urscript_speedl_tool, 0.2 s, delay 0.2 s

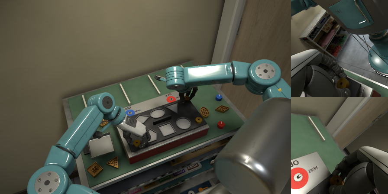R 153 748 684, 0 100 1, 74 0 67, 17, tips 14 31 124, 24 62 125, 6 63 125. L -57 749 464, 0 100 0, -99 0 11, 18, tips 15 -30 124, 24 -62 125, 7 -63 125. Base. Camera 1683, -2 73 68, 100 3 0

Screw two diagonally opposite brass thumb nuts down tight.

speedl(in_tool([-0.002, 0.005, 0.002, 0.01, -0.04, -1.59]), a=5) # right
rq_move(198) # right
set_thumb([-0.001, -0.016, 0.003]) # right
set_index([0.000, 0.009, 0.001]) # right
set_middle([0.000, 0.013, 0.001]) # right
speedl(in_tool([-0.001, 0.001, 0.002, -0.03, -0.02, -1.63]), a=5) # left
rq_move(197) # left
set_thumb([0.000, 0.009, 0.001]) # left
set_index([0.001, -0.014, 0.002]) # left
set_middle([-0.001, -0.014, 0.001]) # left
set_base([0.000, 0.000, 0.00])
